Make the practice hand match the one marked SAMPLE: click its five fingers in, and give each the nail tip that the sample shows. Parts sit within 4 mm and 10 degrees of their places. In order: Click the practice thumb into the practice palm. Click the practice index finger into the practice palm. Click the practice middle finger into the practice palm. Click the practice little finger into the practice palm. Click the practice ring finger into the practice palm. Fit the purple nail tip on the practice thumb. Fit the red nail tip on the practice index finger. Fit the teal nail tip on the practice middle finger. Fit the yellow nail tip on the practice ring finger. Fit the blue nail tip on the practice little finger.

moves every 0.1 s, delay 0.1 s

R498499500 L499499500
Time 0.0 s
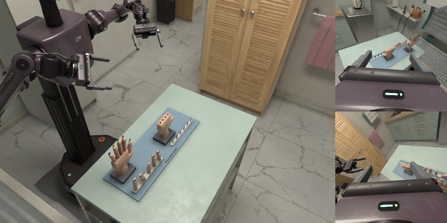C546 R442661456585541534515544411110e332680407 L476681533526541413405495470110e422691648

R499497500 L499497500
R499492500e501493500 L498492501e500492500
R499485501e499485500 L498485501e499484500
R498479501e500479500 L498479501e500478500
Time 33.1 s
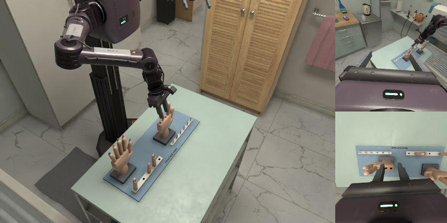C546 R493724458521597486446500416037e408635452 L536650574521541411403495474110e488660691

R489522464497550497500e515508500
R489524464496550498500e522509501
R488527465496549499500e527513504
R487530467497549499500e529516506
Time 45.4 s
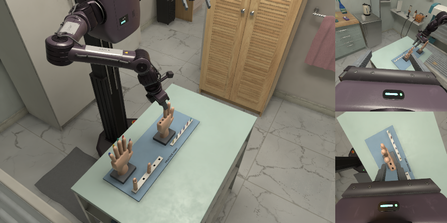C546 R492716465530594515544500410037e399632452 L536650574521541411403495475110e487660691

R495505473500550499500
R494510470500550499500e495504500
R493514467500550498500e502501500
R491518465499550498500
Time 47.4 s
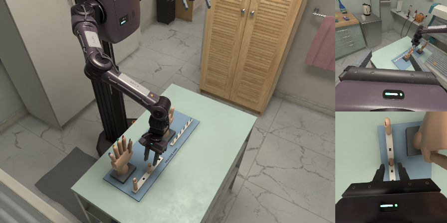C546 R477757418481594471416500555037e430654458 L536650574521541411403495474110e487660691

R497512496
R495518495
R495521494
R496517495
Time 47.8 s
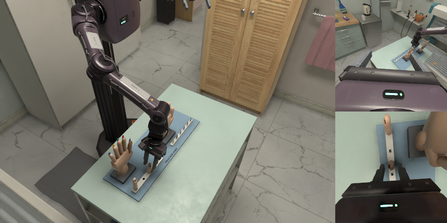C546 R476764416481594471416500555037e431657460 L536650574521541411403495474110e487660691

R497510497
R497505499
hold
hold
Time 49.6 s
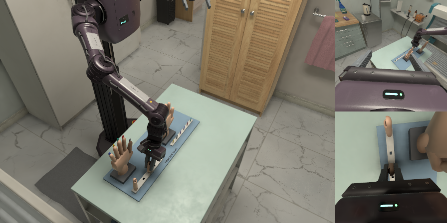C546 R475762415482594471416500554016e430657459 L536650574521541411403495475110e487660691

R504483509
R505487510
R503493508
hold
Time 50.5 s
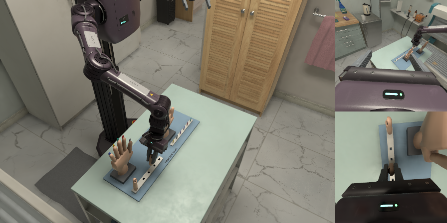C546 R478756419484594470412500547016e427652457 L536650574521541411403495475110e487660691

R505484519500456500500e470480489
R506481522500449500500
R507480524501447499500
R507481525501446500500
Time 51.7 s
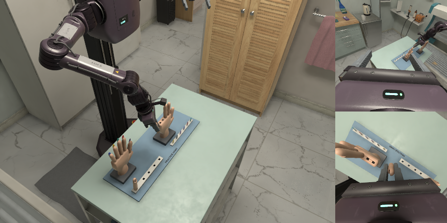C546 R486732451533594509528499404016e396634452 L536650574521541411403495474110e488660691

R500482525500451500500
R499486518500463500500
R499491512500476501500
R499496506500489501500
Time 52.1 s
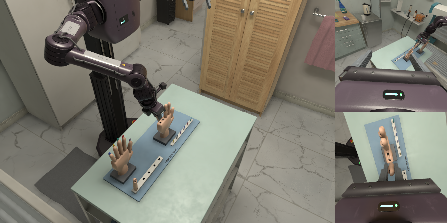C546 R486725460521594527580499440016e403630452 L536650574521541411403495474110e487660691

R499498502500497500500
R498499500
hold
hold
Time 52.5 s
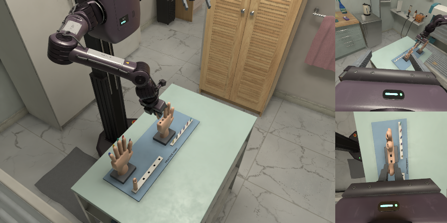C546 R486725461519594528583500445016e404630452 L536650574521541411403495475110e487660691

hold
R501505503
R503510506
R503514506
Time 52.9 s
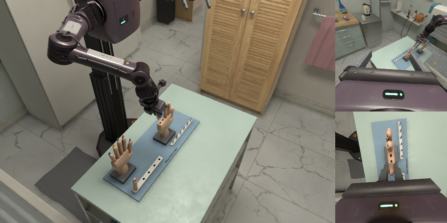C546 R487726462519594528583500445016e405631452 L536650574521541411403495474110e487660691

R502515504500500500500
R500513502
R499509501
R498505501
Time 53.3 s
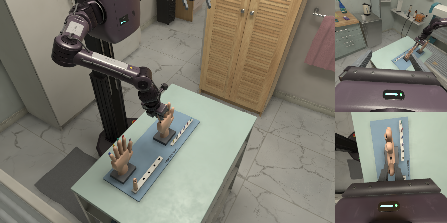C546 R488732463519594528583500445016e408633452 L536650574521541411403495474110e487660691

R499502501
R499502500
R499503500
hold
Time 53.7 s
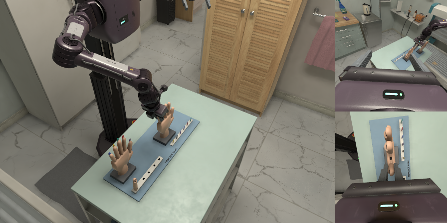C546 R488734463519594528583500445016e408633452 L536650574521541411403495475110e487660691

hold
hold
R499502501
R499505501
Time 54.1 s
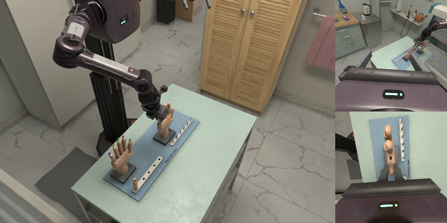C546 R488735463519594528583500445016e408634452 L536650574521541411403495474110e487660691

R499509501
R499510501
R499511501
hold
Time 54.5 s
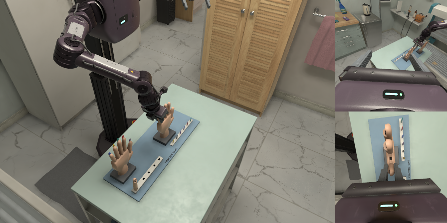C546 R488736463519594528583499445016e409634452 L535650574521541411403495475110e487660691

R499507501
R499503501
hold
hold
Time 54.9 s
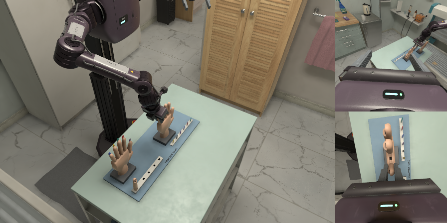C546 R488736463519594529583500445016e409635452 L536650574521541411403495475110e488659691

R499502501
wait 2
R499500501
R499499500
hold
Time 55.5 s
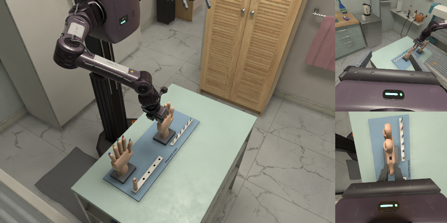C546 R488736463519594528583500445016e408635452 L536650574521541411403495474110e488660691

R499498500
hold
hold
R499498500500500500513
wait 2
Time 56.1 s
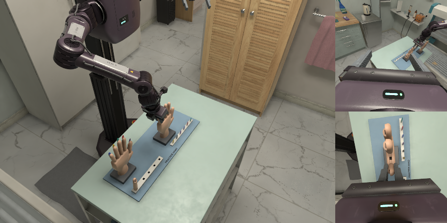C546 R488736463519594529583500445021e408634452 L536650574521541411403495474110e487660691

R498499501
R498500501
hold
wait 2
R498494499
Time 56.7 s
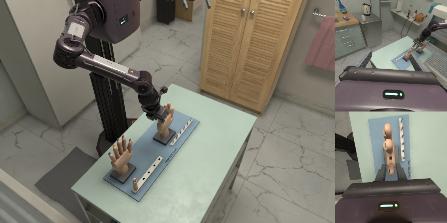C546 R488736463519594529583500445029e408634452 L536650574521541411403495474110e487660691

R496487497
R495478494500504500500
R494473490500511501508
R494475486499523501500
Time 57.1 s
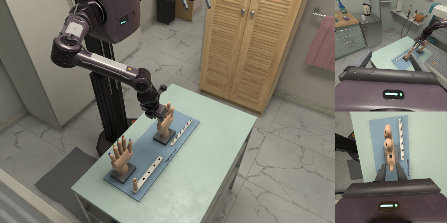C546 R487729461520594527581500441029e403632452 L536650574521541411403495475110e487660691

R495482484499535501500
R495489479500543500500
R495495474500548499500
R494502469500550499500
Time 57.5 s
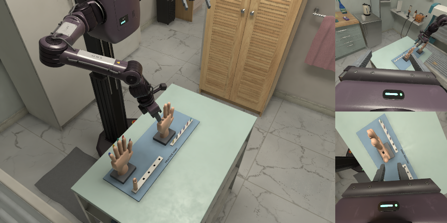C546 R484722452531594512537500407037e391634453 L536650574521541411403495475110e487660691

R493507465500550498500
R492511461499550497500
R490515459499550498500e506503499
R489518459499550498500e517500496
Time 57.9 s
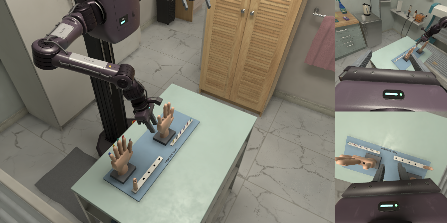C546 R481726436533593487462500407037e389637453 L536650574521541411403495474110e488660691

R488519459499550499500
R486521460499549500500
R485523461498550500500
R483526463497550500500
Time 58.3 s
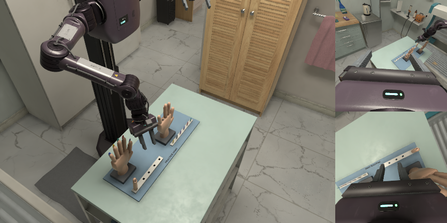C546 R476735418515593466409500459037e401639452 L536650574521541411403495474110e488660691

R481528465496549500500
R479528469495546501500
R480526473494542501500
R484520481495532501500
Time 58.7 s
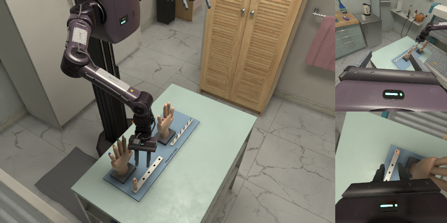C546 R468748402487590459404499529037e419649454 L536650574521541411403495474110e487660691

R488513489497521502500
R493506495498511501500
hold
hold
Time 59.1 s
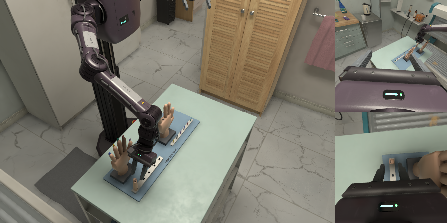C546 R464753398474588461416500555037e426653457 L536650574521541411403495474110e487660691

hold
R498505498
R496512496
R494517494
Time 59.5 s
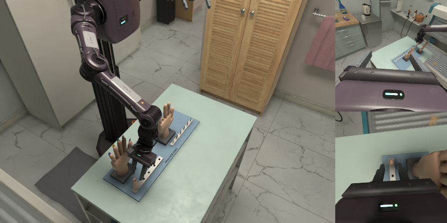C546 R463755397475588461416500555037e427655457 L536650574521541411403495474110e487660691

R493519492
R494516493
R496510496
hold
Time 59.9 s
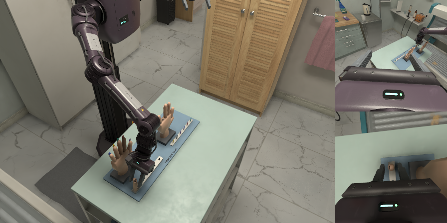C546 R461762394474588461416500555037e430660460 L536650574521541411403495474110e487660691

hold
R498499501500500500463
hold
hold
hold
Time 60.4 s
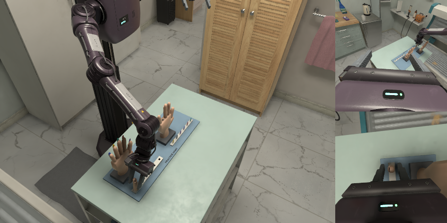C546 R461763393474588461416500554037e431661460 L536650574521541411403495474110e487660691

hold
hold
hold
hold
R499489501
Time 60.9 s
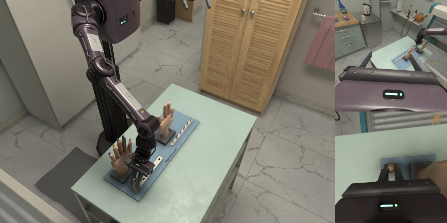C546 R461763393474588461416500554017e431661460 L536650574521541411403495474110e487660691

R499480502
R501478504e497484494
R502481507
R504483509
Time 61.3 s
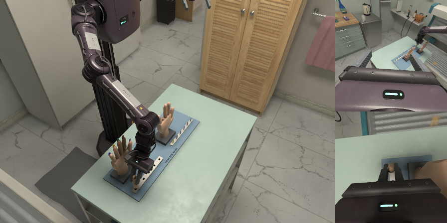C546 R462756394475588461416500554017e427654457 L536650574521541411403495475110e487660691

R505487510
R504492507
hold
hold
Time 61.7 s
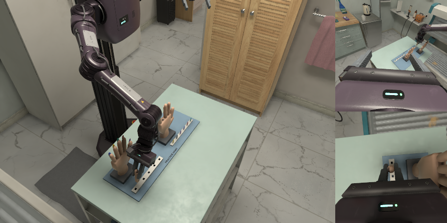C546 R463752397474588461416500554017e426652456 L536650574521541411403495474110e487660691

hold
R503495506499492500500
R508491513499482500500
R514485521500470501500e469488491
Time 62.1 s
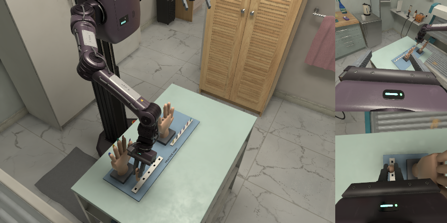C546 R466750399480588457410500543017e422649455 L536650573521541411403495475110e487660691

R520480527500459501500
R523478531500451500500
R524479535500447499500
R524480537500445499500
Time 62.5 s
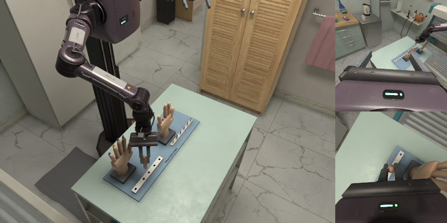C546 R474742411507588453401499484017e407644452 L536650574521541411403495475110e487660691

R524481537501445500500
R523482538501445500500
R522482539501445499500e483493502
R520481540501444499500e493493501
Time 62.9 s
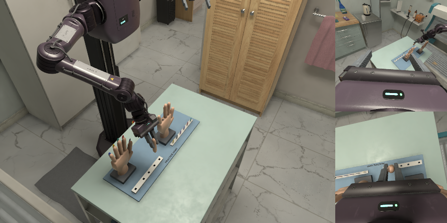C546 R486733429542588478454499411017e389639453 L536650574521541411403495475110e488660691

R517481541501444500500e502493499
R513482542501445500500e514491498
R510482541501445501500
R507483539501447501500
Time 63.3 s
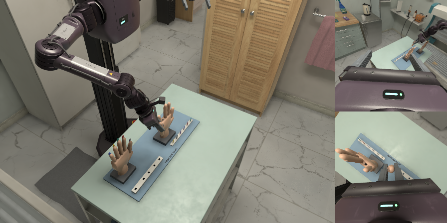C546 R492726445546588511526499403017e390637453 L536650574521541411403495474110e488660691

R503485537501450501500
R501488528500462501500
R500492518500475501500
R498496510500487501500
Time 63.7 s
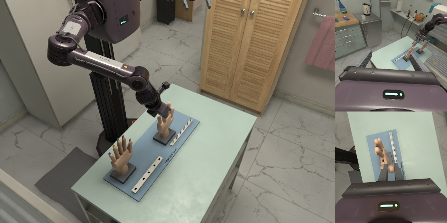C546 R494721458529588537579500439017e403631452 L536650574521541411403495474110e487660691

hold
hold
hold
hold
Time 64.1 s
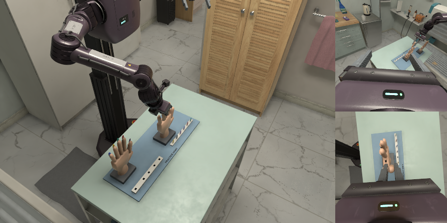C546 R493720460525589539583500445017e406630452 L536650574521541411403495475110e487660691

hold
hold
hold
hold
R498502507
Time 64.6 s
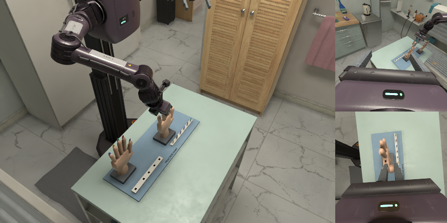C546 R493720460525589539583500445017e407630452 L536650574521541411403495474110e487660691

R497504514500499499500
R495507518
R494510518
R496511514
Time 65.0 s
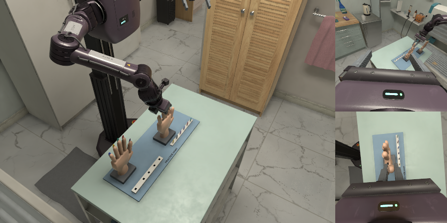C546 R492723465526588539584500445017e405632452 L536650574521541411403495475110e487660691

R498510509
R498509504
R499508501
R499505500
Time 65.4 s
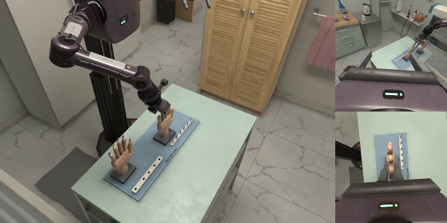C546 R492727469526588539584500445017e405634452 L536650574521541411403495474110e487660691

R498503501
R498503501
R498504501
hold
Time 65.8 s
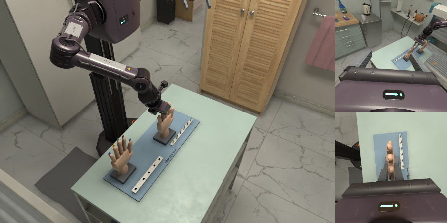C546 R492729469526588539584499445017e405634452 L536650574521541411403495475110e487660691

hold
hold
R499501501
R498498501e503496501
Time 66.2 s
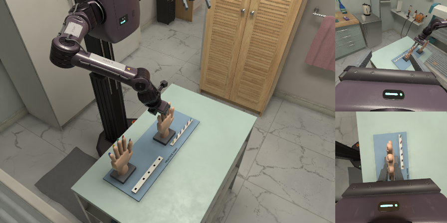C546 R492729469526588539584499445017e405634452 L536650574521541411403495475110e488660691

hold
R498498501
R497500501
R498501501
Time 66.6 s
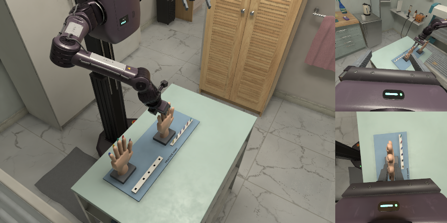C546 R492728469526588539584500446017e405633452 L536650574521541411403495474110e488660691

R499503500
R499503500
R499502500
hold
